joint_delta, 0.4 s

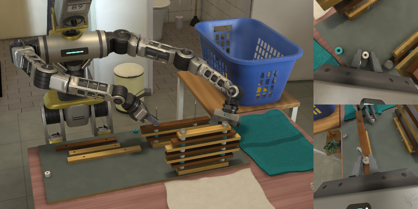R joints 91 -11 -105 62 -59 35 -31, 443 267 127, 0 72 -70, 100 0 0, 19. L joints 68 61 -78 36 -57 71 -85, 512 531 32, 34 -41 -85, -77 -64 0, 25. Torso joints 439. Base. Camera 1993 -218 1112, -83 26 -49, 30 95 1

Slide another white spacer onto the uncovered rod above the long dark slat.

R497501501499500499497512 L500499500501499500500489 B500500500
